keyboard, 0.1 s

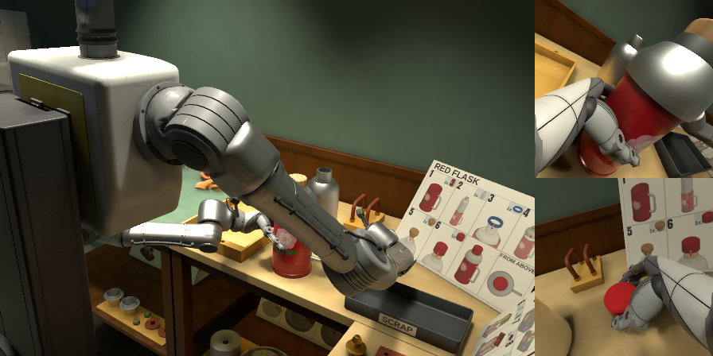R 334 723 1240, -30 69 66, 91 0 41, 64, tips 12 9 134, 27 88 136, 7 90 136, -11 46 60. L 93 651 1157, 82 34 -46, -49 0 -87, 104, tips 9 11 132, 25 -111 134, 7 -110 135, -11 -110 132. Base. Camera 752, 1 38 92, 100 -3 0

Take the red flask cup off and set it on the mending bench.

R> x1 middle 0 1 1 L> x13
